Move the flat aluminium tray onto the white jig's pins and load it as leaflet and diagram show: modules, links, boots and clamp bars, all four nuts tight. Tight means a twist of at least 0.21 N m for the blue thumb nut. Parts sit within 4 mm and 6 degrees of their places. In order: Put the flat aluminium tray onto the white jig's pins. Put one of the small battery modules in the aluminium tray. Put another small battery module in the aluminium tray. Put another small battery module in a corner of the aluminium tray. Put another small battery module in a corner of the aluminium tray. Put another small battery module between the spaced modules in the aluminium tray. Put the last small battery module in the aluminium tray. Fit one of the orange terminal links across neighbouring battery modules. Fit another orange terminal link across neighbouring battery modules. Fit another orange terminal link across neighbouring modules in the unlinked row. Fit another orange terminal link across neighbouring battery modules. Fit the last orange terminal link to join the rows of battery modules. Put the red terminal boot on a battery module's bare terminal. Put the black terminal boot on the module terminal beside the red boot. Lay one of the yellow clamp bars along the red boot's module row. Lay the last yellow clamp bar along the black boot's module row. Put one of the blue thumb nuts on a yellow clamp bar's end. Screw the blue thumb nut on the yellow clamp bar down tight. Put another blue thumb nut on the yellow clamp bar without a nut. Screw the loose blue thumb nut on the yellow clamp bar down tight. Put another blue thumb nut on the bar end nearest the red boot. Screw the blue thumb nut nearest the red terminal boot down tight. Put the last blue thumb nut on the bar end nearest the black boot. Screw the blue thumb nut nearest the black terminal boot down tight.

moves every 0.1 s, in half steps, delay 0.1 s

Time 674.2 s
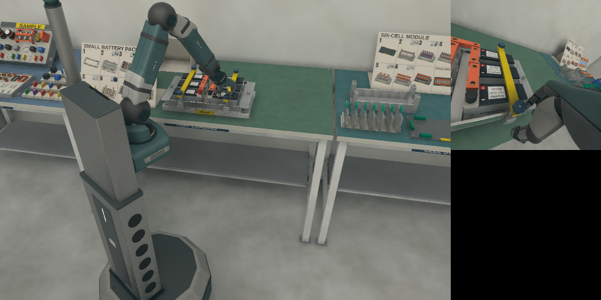C539 R495744651485598511583506556026t515520625i514577626m506544574e443622585

R475500491500498502500i502492499
R476500497i502492499
R484500501500496500500
hold
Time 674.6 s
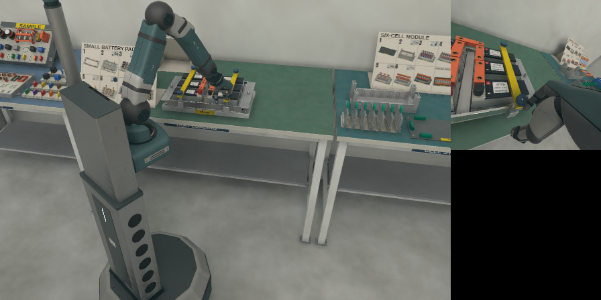C539 R491744649485598511582507556023t515520625i515571625m506544574e442621584

hold
Ri501500500
Ri501502501
Ri501503501
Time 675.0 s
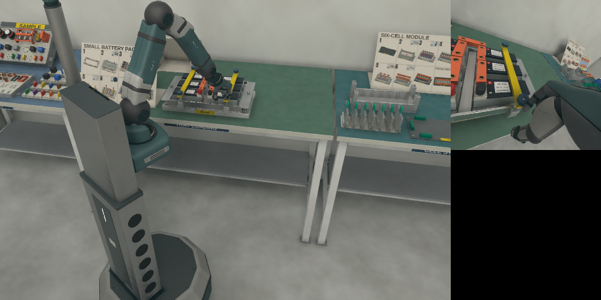C539 R491744649485598510582507557021t515520625i515569625m506544574e442621584

Ri501504501
R497500505i501504501
R489500512500496500500i500505501
R482500519500494500500i500506501
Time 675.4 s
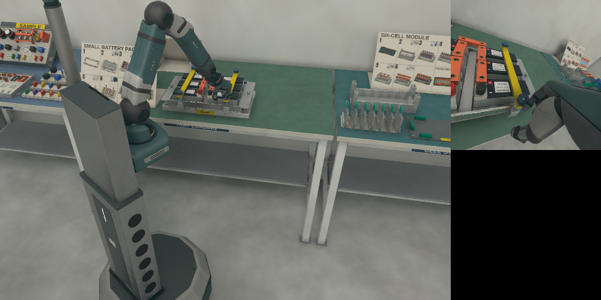C539 R490743649485598510582507557021t515520625i515569625m506544574e441621584

R483502525500494500500i500507501
R490502531500494500500i501509501
R499502533i500511501
R508502530i500514501
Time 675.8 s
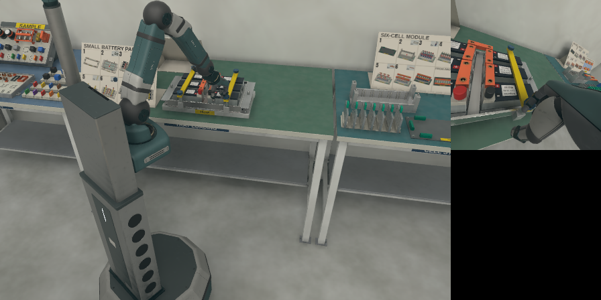C539 R488743654484598510580507560020t515520625i517566625m506544574e441622586

R517504524i499516501
R525504515i498517501
R527502506500504502500i498513500
R522500501
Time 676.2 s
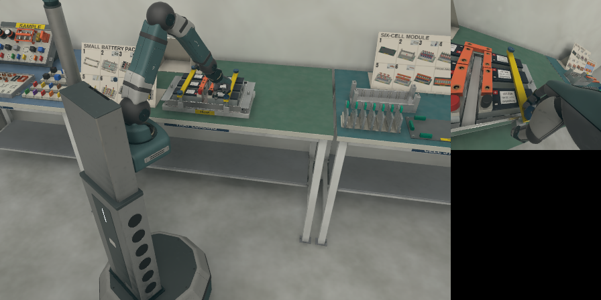C539 R492744658484598510580507559028t515520625i516583626m506544574e443624588

R513498499500502500500i499496500
R504498501i499492500
R500500500i500491500
hold
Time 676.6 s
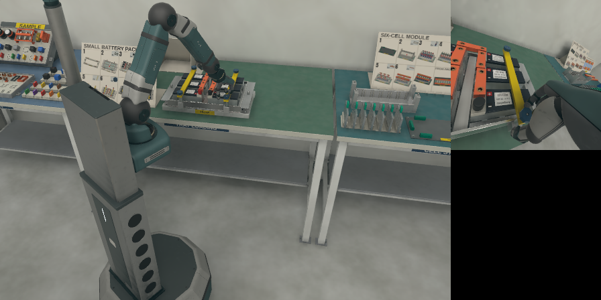C539 R494744658484598510581507559026t515520625i515578626m506544574e444624588

hold
Ri500496499
R503500496
R508500491500502500500i500496499
R511500486500504500500i500496500
R510500480500506500500i500495500
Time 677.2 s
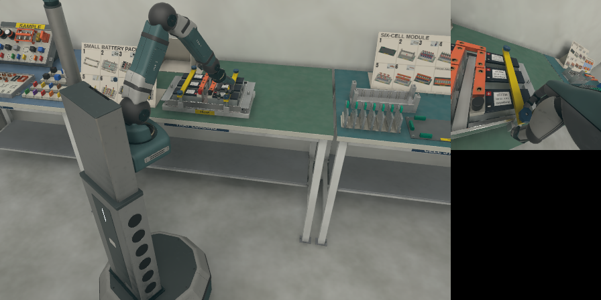C539 R495744657484598510581507558025t515520625i515576625m506544574e444624588

R507498477
R499498475500504500500
R493500476i500493499
R486500479
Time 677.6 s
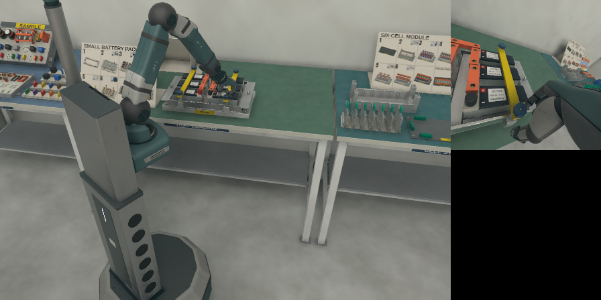C539 R496744653485598511583507556026t515520625i515578626m506544574e444623586

R479500483500498500500i501490499
R474502488
R475502493498496502500i502486499
Ri503482498
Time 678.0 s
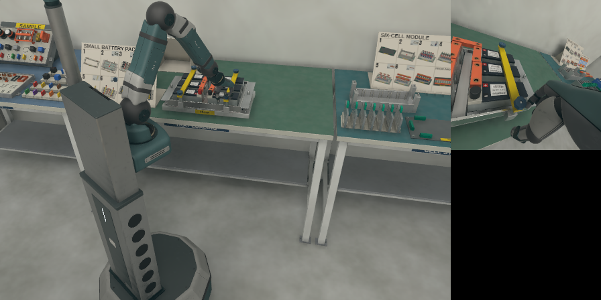C539 R493743650485598511583506556028t515520625i513583626m506544574e442622584

Ri504479498
Ri505477497
R485502501i505476497
Ri505475496
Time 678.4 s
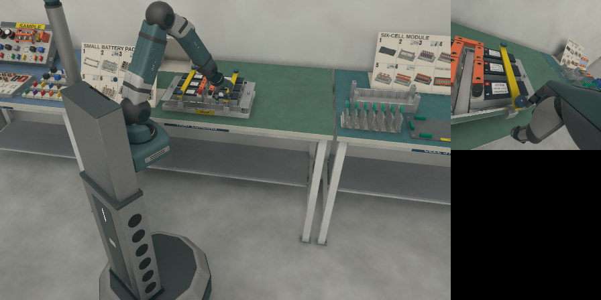C539 R493743650485598510582507556029t515520625i513583625m506544574e442621584

R485502501500498500500i505474496
Ri503486497
R507498504500500500500i499506502
R533494501500504500500i498514504
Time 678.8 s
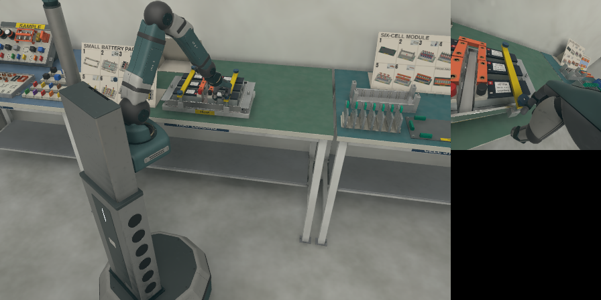C539 R491744650485598510582507557016t515520625i518558622m506544574e442621584

R536484503498500498500i497514503
R521474508494486491500i498511502
R505474513491472484500
R499484516488462477500i500502500
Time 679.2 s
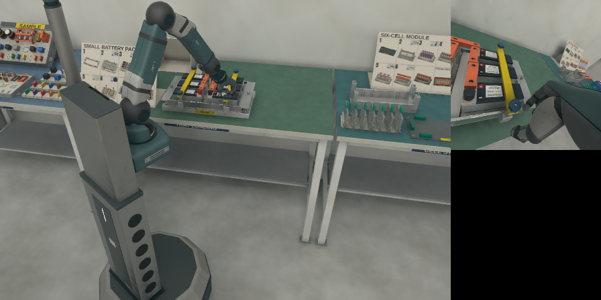C539 R497740651489599507579505561024t515520625i515574626m506544574e442621583

R498492520487456475500
R498496522485456474500
R496498522485456472500
R494498519487456473500
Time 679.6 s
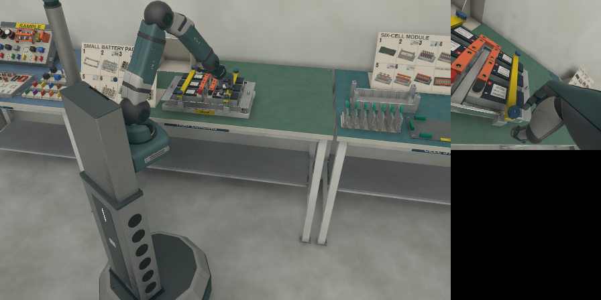C539 R497738655508600496555500583024t515520625i515575625m506544574e441621585

R494498517487460475500
R497498516488464477500
R498498512493476484500
R499500506497490493500
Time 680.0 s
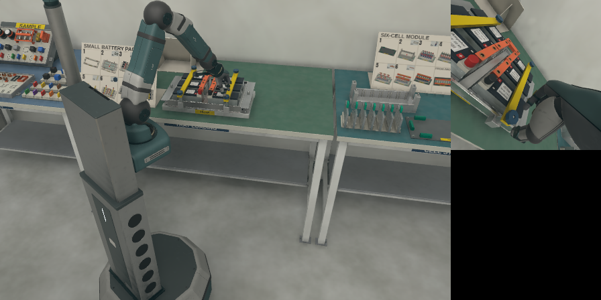C539 R497737658526596491531500595024t515520625i515575625m506544574e440622586

hold
hold
hold
R496508499499484485500
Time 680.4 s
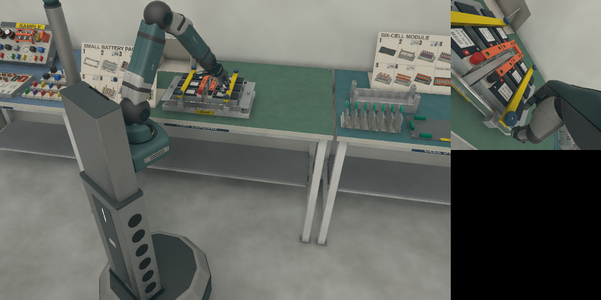C539 R497738658529595492527500596024t515520625i515575625m506544574e440622586

R494520499495470473500
R494532499494476478500
R498538500498488489500t500508500i500494500
R500526498499494494500t500513499i500488500
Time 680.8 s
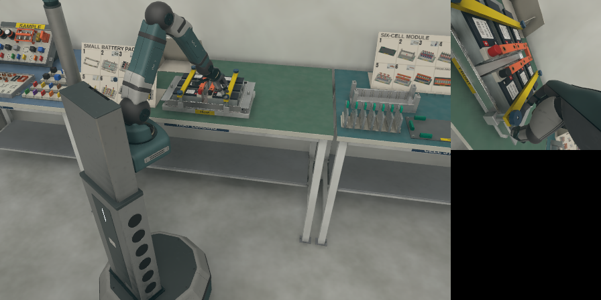C539 R497742658544590495512500599024t515520625i515574625m506544574e441623588

R500508500500498498500t500509499i500488500
R498500500t500502499i500499499
Rt501510497i501494497m500500499
Rt503522493i503483493m500500497
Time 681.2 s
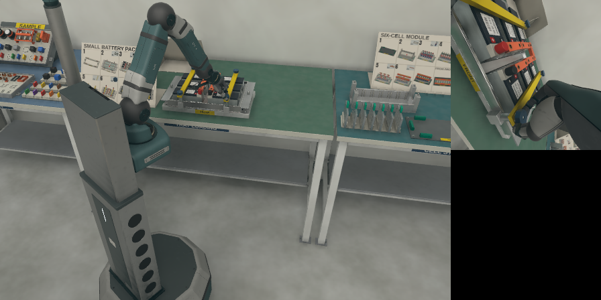C539 R497745658545589495510500599014t514526624i515567625m506544574e443625590

Rt504532488i504473489
Ri504474490m500500497
Ri505474490m500500497
Rm500500497
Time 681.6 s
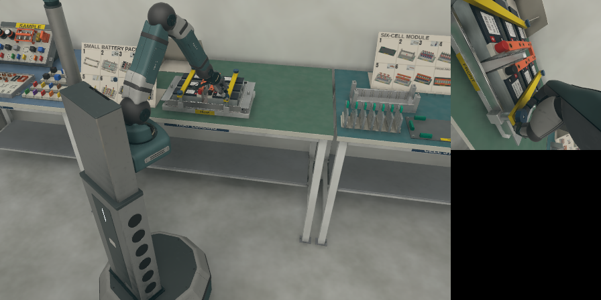C539 R497745658545589495511500599011t514528624i515565624m506544570e443625590

Rm500500497
Rm500500497
hold
R498500502500502502500t505531488m500500497
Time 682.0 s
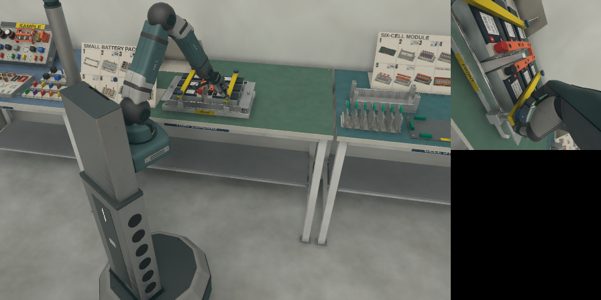C539 R497744658545589496511499599011t514528624i520565625m507544567e443625590

R502498502501514515500
R504498503504530529500
R504498501505536534500t506531488m500501498
R506498501508538530500
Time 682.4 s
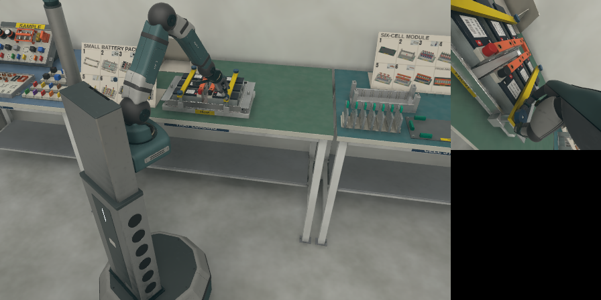C539 R497745658528596492528500596011t511528624i521564625m507544564e443625590

R506498501510538529500t511531488
R506496499511538527500
R504496499513538525500t515531488
R502496498514536521500
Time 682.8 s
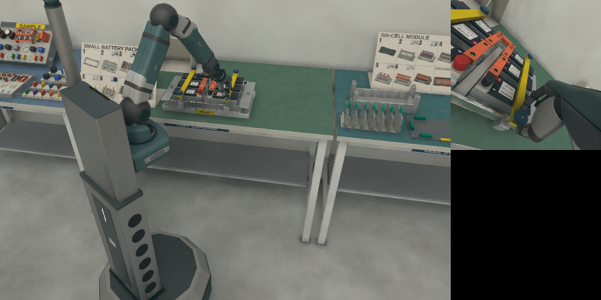C539 R498745658510599494551500586011t508528624i521563624m507545563e444625590

R502496498510524512500t518531488
hold
R502498502500502502500t519532487
R502498502
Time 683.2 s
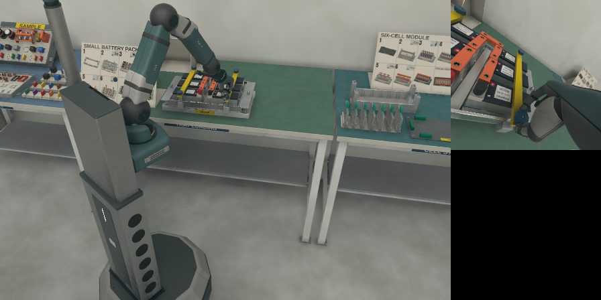C539 R497745658501600499562500578011t512528624i521563625m507545563e445625590

hold
R502498502502502500500
R502498500507514506500t515532487i499475489
R504498499512526513500
R504498499515530515500
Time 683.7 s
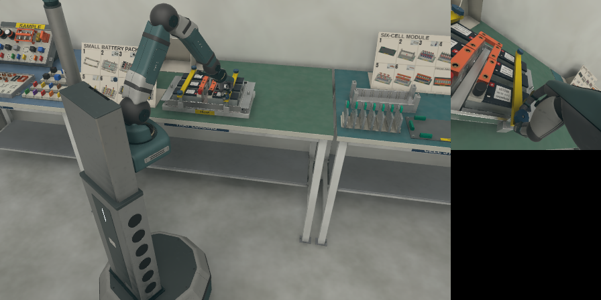C539 R497745658498600502567500574011t514528624i522563625m507545563e445625589

R504498499518532514500
R505498497518532514500t515532486
R505498497518528512500
R504498499513518507500
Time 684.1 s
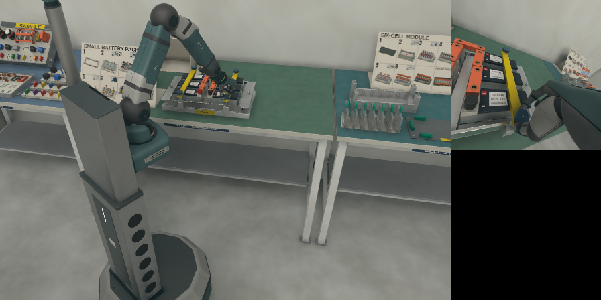C539 R497745658490599513580500560011t514528624i522564625m507545563e445625589

R504496501505508503500
hold
hold
hold
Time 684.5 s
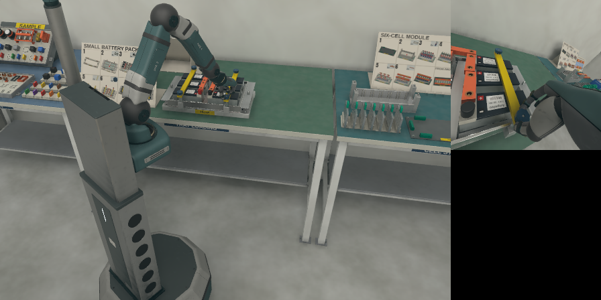C539 R497745658488597519585500553010t514529624i522564625m507545563e445625589

R506498499511516506500
R505498497522530511500
R505498495530536512500
R505500495534538513500
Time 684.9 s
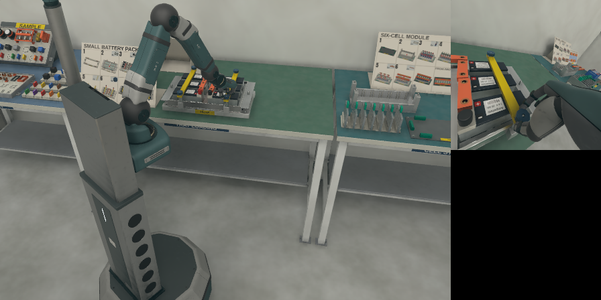C539 R497745657486593534592500539010t514529624i522564625m507545563e446625588

R505500495536536512500
R505500495537534510500t516530487i498473488
R506498491525522505500t508527489
Rt502524490
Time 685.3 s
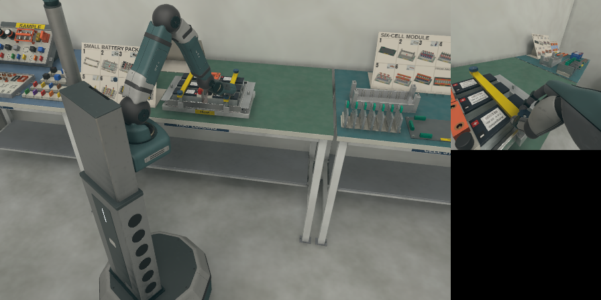C539 R498745659490582557598500518000t530549617i520559624m507545563e447626590

R499498487t489510497i500478490
Rt489502501i500481491
Rt490500502i500483493
R495500487500502502500t494497502i502484493
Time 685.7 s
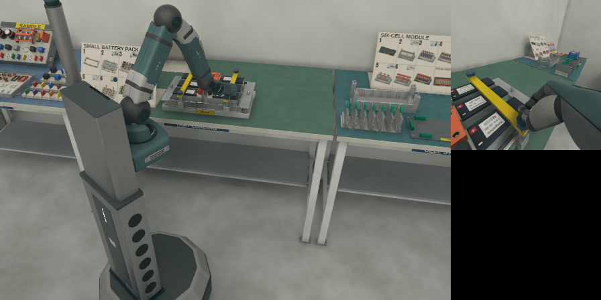C539 R498745659490581558598499517000t526555616i516558624m507545563e448626590

R495500487t492490505i501492497m500500502
Rt490476507i500505500m500499504
Rt490471508i498515501m500499509
Rt490469508i499517501m500499506
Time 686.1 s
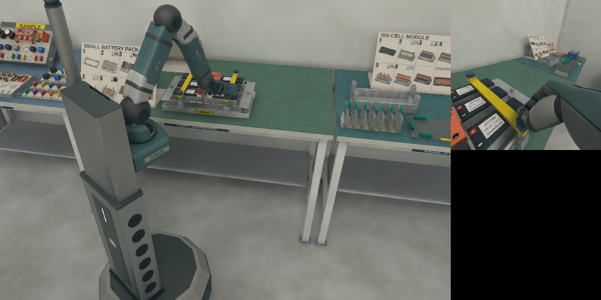C539 R498744658491581558599499517000t525548618i516563624m507544567e447626589

Rt488465506i499514501
Rt487465504i500505500m500500504
Rt485463503
R495510497t484461501i500502500
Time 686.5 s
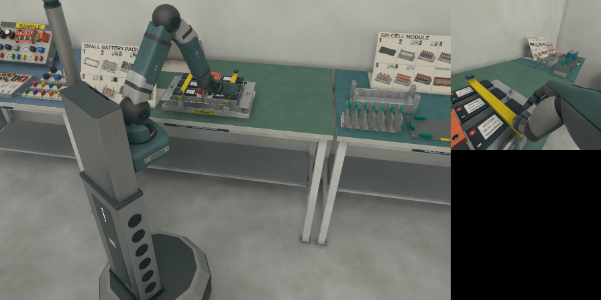C539 R498743657490581558599500516020t519524622i515576625m507543573e447625588

R496486497t489469499i500509500
R500448498t502498500
R500418498t506510502
R500404500t506512502
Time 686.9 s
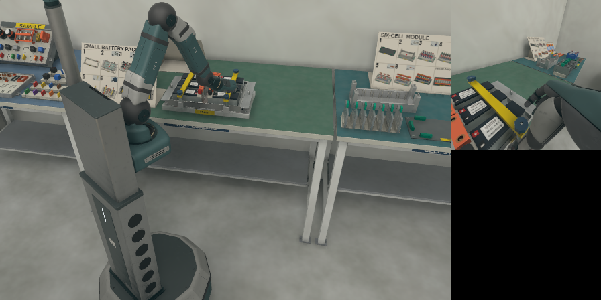C539 R498734657490581558599500517046t512502623i515584625m507544574e441621583

R500404500
R500410500
R500430500
R500452502
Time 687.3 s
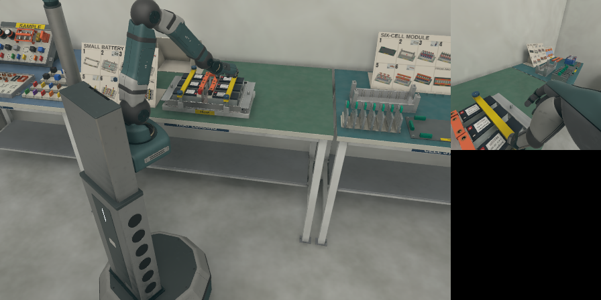C539 R498715657490581558599500517040t515509624i515584625m507544574e431615571

R502474502
R500492502
hold
hold
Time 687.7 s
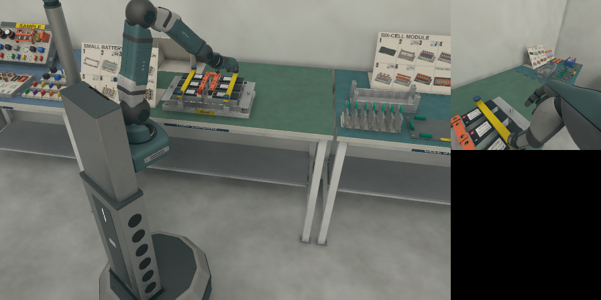C539 R498712657490581558599500517040t515509624i515584625m507544574e430614570

hold
hold
hold
hold
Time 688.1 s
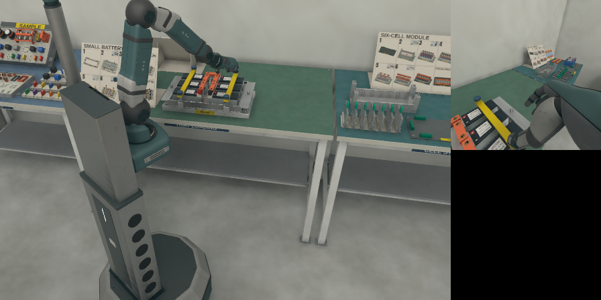C539 R498712657490581558599500517040t515509624i515584625m507544574e430614570

hold
hold
hold
hold
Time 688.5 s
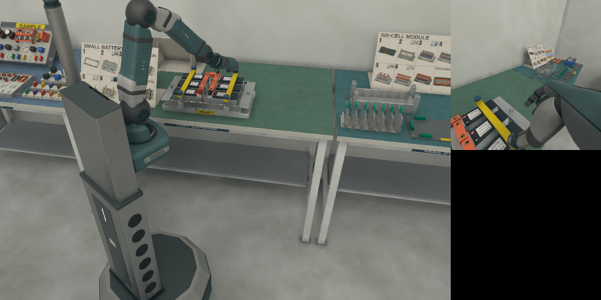C539 R498712657490581558599500517040t515509624i515584625m507544574e430614570

done
